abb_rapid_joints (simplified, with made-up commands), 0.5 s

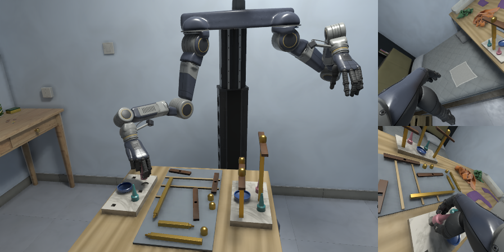R joints 50 25 1 67 36 -86 -82, 432 -457 71, 0 0 -100, 86 50 0, 22, tips 15 28 124, 24 63 125, 6 65 125, -10 41 57, -22 41 52. L joints 92 60 -64 129 63 -94 20, 373 328 347, 0 0 -100, -100 0 0, 96, tips 15 12 123, 21 -106 124, 4 -106 125, -13 -107 122, -28 -104 102. Torso joints 667. Base. Camera 1386 -288 605, -94 2 -34, 4 100 -5
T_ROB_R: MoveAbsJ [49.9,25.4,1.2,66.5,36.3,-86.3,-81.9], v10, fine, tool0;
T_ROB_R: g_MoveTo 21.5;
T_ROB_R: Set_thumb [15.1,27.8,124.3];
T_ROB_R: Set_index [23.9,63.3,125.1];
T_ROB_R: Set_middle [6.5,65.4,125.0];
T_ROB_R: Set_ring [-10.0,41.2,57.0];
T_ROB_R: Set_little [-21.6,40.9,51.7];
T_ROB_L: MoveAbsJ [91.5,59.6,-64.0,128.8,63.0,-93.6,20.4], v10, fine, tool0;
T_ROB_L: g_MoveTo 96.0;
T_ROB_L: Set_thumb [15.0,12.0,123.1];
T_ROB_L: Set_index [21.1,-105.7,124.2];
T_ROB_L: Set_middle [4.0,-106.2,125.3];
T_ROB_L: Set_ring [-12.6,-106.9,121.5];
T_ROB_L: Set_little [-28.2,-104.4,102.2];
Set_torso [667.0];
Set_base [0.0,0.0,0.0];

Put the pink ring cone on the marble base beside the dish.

T_ROB_R: MoveAbsJ [49.9,25.3,1.3,64.4,36.2,-84.4,-83.4], v30, fine, tool0;
T_ROB_R: g_MoveTo 6.6;
T_ROB_R: Set_thumb [16.1,38.4,121.6];
T_ROB_R: Set_index [22.9,57.5,123.5];
T_ROB_R: Set_middle [6.4,61.2,123.7];
T_ROB_R: Set_ring [-10.0,41.9,56.2];
T_ROB_R: Set_little [-21.6,42.1,50.5];
